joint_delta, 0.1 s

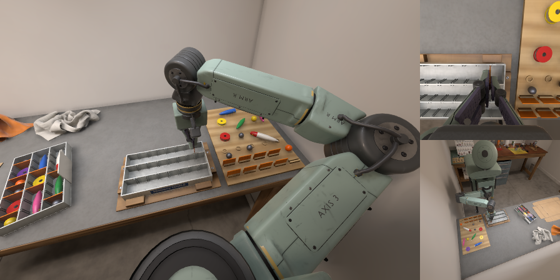R joints 76 105 -67 126 -70 95 -125, 599 -52 881, 12 0 -99, 0 -100 0, 2. Torso joints 531. Base. Head -14 46. Camera 234 -20 1262, 67 -17 -72, -24 -97 0

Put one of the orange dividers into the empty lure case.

R490503488486512511499498 B500500500 E500500
